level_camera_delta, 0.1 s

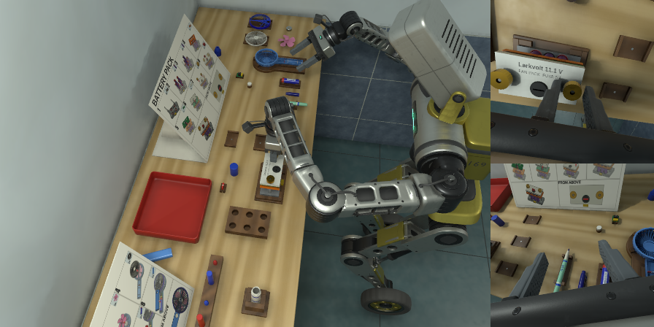R 164 1053 1148, -80 57 -18, -22 0 98, 72. L 77 1119 802, 0 100 1, 21 -1 98, 32. Base. Camera 1224, -1 83 56, 100 1 0

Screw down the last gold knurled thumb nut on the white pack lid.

R500500500 L500499500499444499500 B500500500
